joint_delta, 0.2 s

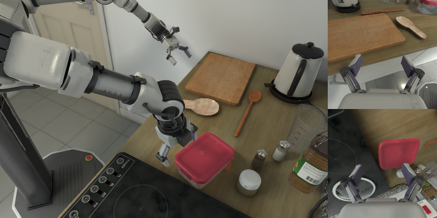R joints 148 51 92 -46 -44 62, 546 -538 1062, 22 9 -97, 87 42 24, 95. L joints 98 -2 53 87 -53 53, 772 52 969, 37 -80 -47, -91 -42 0, 96. Torso joints 737. Camera 385 -929 1609, 21 70 -68, 96 -28 0

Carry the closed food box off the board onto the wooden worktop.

R510502504496490505501 L500500500500501500499
